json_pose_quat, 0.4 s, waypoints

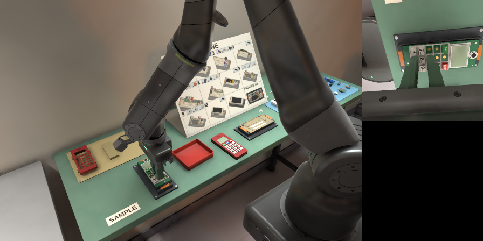R 391 248 48, 0 0 -100, 100 2 0, 14. Base. Camera -87 442 594, 70 -41 -58, -53 -85 -4
{"arm": {"position": [0.391, 0.248, 0.048], "rotation": [0.002, 0.699, 0.715, -0.001], "gripper": 0.014}, "base": [0.000, 0.000, 0.000]}

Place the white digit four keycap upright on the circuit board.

{"arm": {"position": [0.391, 0.117, 0.062], "rotation": [0.001, 0.799, 0.602, 0.001], "gripper": 0.018}}
